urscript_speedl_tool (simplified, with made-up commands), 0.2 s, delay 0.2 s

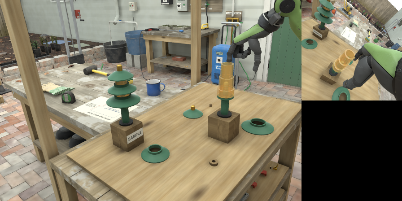R 289 254 820, 0 100 0, -74 0 68, 48, tips 15 7 125, 13 95 124, 6 44 74, -10 40 66. Base. Camera 546, -3 40 92, 100 7 0

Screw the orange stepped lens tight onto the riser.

speedl(in_tool([0.046, -0.017, -0.010, -0.02, 0.02, -0.13]), a=5)
rq_move(114)
set_thumb([0.000, -0.006, 0.000])
set_index([0.005, 0.000, 0.002])
set_middle([0.000, 0.000, 0.000])
set_ring([0.000, 0.000, 0.000])
set_base([-0.001, 0.000, -0.01])
